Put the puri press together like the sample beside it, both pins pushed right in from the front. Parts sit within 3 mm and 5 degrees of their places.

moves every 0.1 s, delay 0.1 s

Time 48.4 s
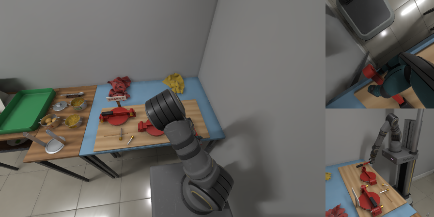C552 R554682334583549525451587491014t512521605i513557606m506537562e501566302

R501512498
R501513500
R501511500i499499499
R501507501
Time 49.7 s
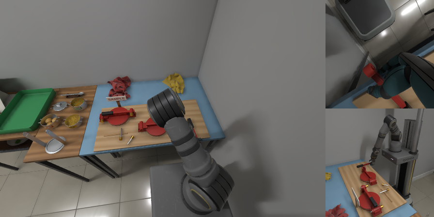C552 R554687333583549526451587491021t512516605i512563605m506537562e502570306

R498502500
R495501499
R490499498
R483497497500500501500
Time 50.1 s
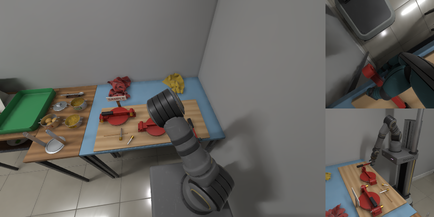C552 R553688333583549526451587491023t512515605i512564605m506537562e501570305

R481490497499501504500
R484479499497502510500
R490471502495503515500
R496467505493504518500e550460487
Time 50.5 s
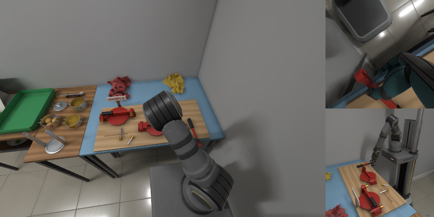C552 R548684332580554524446584490023t512515605i512564605m506537562e504564301

R499470508492504518500
R501476512491505519500
R502484516491505519500
R504490519490505519500
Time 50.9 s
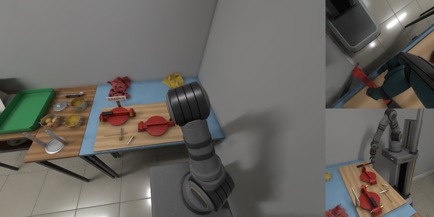C552 R546677334571569517433573487023t512515605i512564605m506537562e515556299

R504494521489505518500
R504496522488505518500
R504498522488504519500
R504498522488504519500
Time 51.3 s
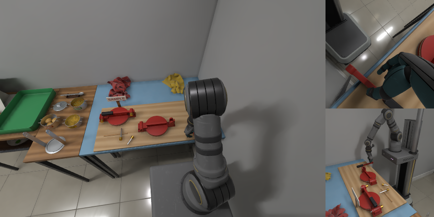C552 R547675340554584503418554483023t512515605i512564605m506537562e526558305

R505499522487504519500
R505499522487503518500
R505499522487502518500
R505499522487502518500
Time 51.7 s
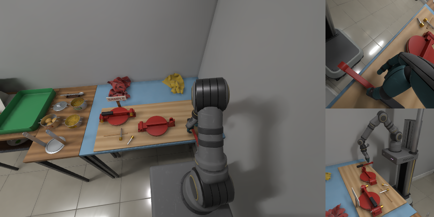C552 R547675346539592491409536481023t512515605i512564605m506537562e531563312

R504499522486502518500
R504499521486501517500
R504500519487500516500
R504500515490500513500
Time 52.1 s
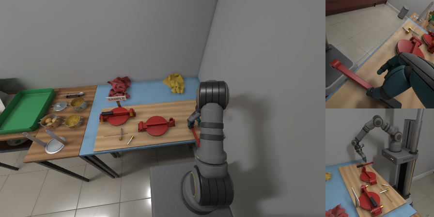C552 R548674353518595474403513478023t512515605i512564605m506537562e540577322

R503500510493500510500
hold
hold
R500499501
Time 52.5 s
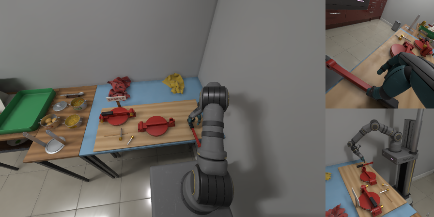C552 R548674356508594467403501478023t512515605i512564605m506537562e543583325

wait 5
R500500500
hold
hold
R500508499t500503500i500498500
R500516497t501508499i501493499m500500499
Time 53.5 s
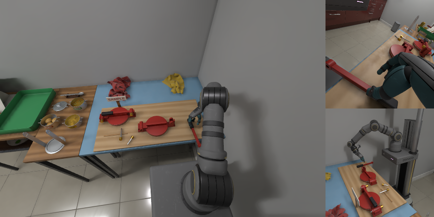C552 R548674356508594467403501478023t512515605i512564605m506537562e543583325

R501525496t500503500i500498500m499500500e499514506
R501528495500501500500t501506499i501495499
R501527495t500499500i500501500
R501523496
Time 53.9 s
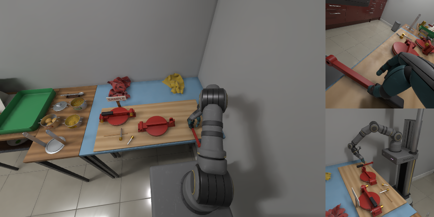C552 R548682355508594467402501478015t513521604i513559605m505537562e543587327

R501516497
hold
hold
hold
